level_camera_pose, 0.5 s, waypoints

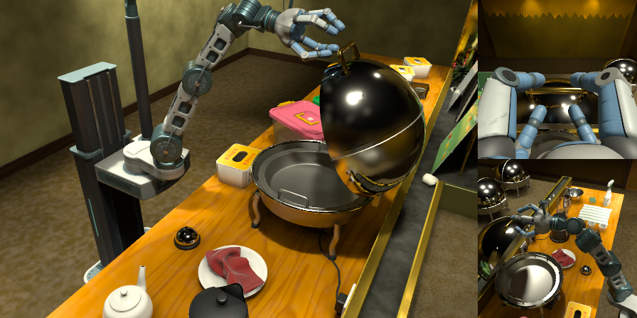R 247 276 1025, 85 14 -51, -45 70 -56, 58, tips 0 -39 157, 39 0 158, 0 38 158, -39 0 157. Camera 886, 1 53 85, 100 -1 0
R562569506585514449455570444058t500500500i500500500m500500500r500500500

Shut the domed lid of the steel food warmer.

R570571502584515449454570445040t500509500i491500500m500490500r507500500
